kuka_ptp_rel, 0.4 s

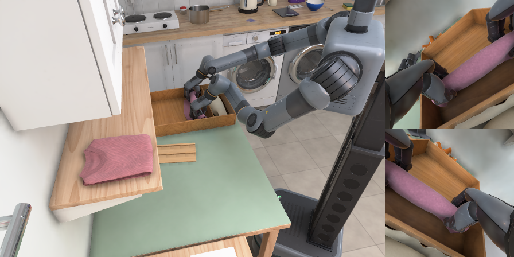R joints 55 28 -60 54 69 -40 -4, 719 -105 854, -4 2 -100, 81 59 -2, 7, tips 18 34 123, 25 59 125, 6 57 124, -14 43 56. L joints 37 8 -51 70 -2 -85 93, 620 27 855, 0 -4 -100, -80 -60 2, 10, tips 17 -32 123, 25 -59 124, 6 -58 124, -14 -43 57. Torso joints 738. Base. Camera 128 1015 1699, 36 -68 -64, -90 -44 -5

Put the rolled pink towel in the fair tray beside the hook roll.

R: PTP_REL {A1 0.76, A2 0.13, A3 -0.44, A4 0.08, A5 -0.28, A6 -2.18, A7 0.85}
R: GRIP(0.0)
L: PTP_REL {A1 -0.02, A2 -0.25, A3 1.35, A4 0.61, A5 1.69, A6 -0.79, A7 -0.91}
L: GRIP(0.2)
